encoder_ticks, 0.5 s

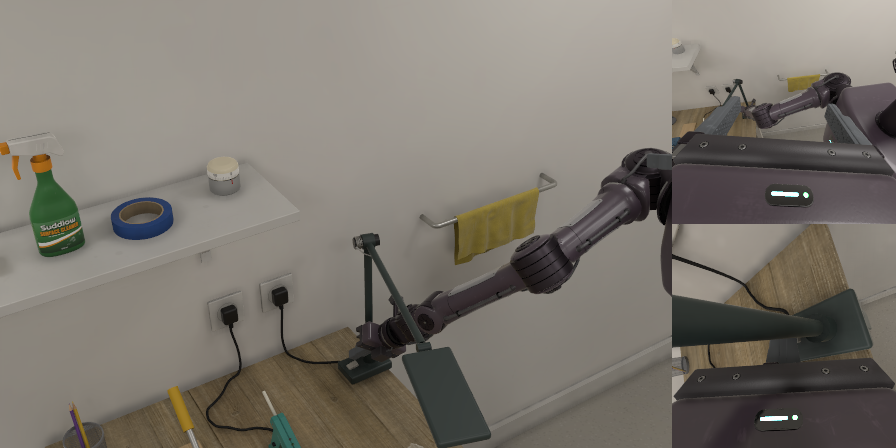R joints 77 -7 130 70 2 -6 137, 560 -563 817, 37 -61 -70, -80 17 -58, 0. L joints 107 47 -40 108 -63 52 -81, 315 18 1512, -14 -91 -38, -98 19 -10, 110. Torso joints 792. Camera 1296 703 2086, -41 -74 -53, -86 50 -3
2922,1963,3521,2845,2066,1976,3607,0,3263,2582,1597,3274,1333,2634,1127,110,792

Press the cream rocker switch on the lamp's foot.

2914,1985,3537,2808,2073,2012,3627,0,3263,2580,1595,3272,1333,2634,1126,110,791
